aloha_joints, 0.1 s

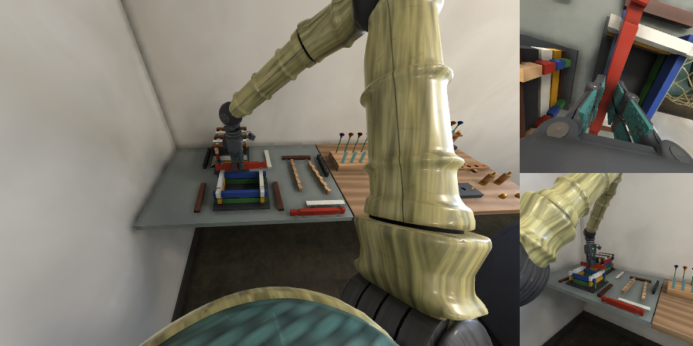R joints 141 24 22 107 135 51 -29, 721 -222 138, -2 -3 -100, -91 41 0, 16. Torso joints 545. Base. Head -26 41. Camera 126 -37 622, 68 -33 -66, -44 -90 0
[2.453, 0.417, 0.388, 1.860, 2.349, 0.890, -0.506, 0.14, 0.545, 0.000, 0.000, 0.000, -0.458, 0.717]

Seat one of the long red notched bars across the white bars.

[2.443, 0.413, 0.386, 1.860, 2.343, 0.884, -0.504, 0.08, 0.545, 0.000, 0.000, 0.000, -0.457, 0.717]
